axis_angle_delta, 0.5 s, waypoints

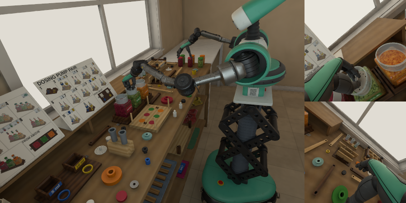R 520 -344 227, 0 -1 -100, 100 0 0, 96, tips 15 -12 123, 21 106 124, 4 106 125, -13 107 122, -28 104 102. L 713 216 157, 3 -4 -100, -100 1 -3, 3, tips 15 -38 125, 24 -56 126, 6 -55 126, -10 -42 58, -22 -41 52. Base. Camera 12 1125 670, 45 -75 -48, -88 -46 -10

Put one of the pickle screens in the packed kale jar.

right position: 0.0 0.0 0.0; thumb: 0.0 0.0 0.0; index: 0.0 0.0 0.0; middle: 0.0 0.0 0.0; ring: 0.0 0.0 0.0; little: 0.0 0.0 0.0
left position: 0.0 -0.1 0.1; rotation: 0.28 0.96 0.03 0.1; gripper: 1.3; thumb: 0.0 0.6 0.0; index: 0.0 -0.6 0.0; middle: 0.0 -0.7 0.0; ring: 0.0 0.1 0.0; little: 0.0 0.0 0.1
